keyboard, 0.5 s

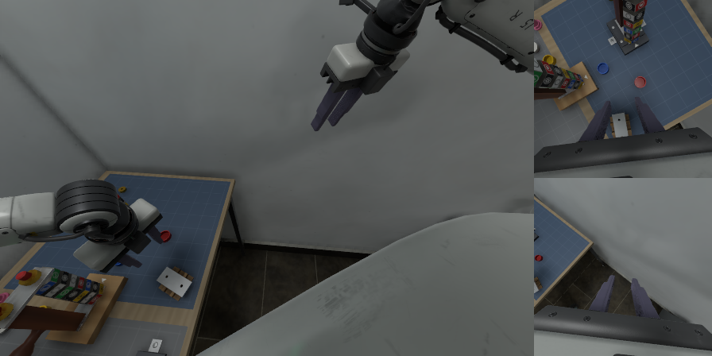R 138 224 381, -15 93 34, 91 0 42, 39. L -308 464 168, -22 97 11, 45 0 89, 55. Base. Head -25 48. Camera 1359, 0 74 67, 100 0 0

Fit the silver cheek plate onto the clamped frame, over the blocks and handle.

L> d53 f45 s50 q2 l2
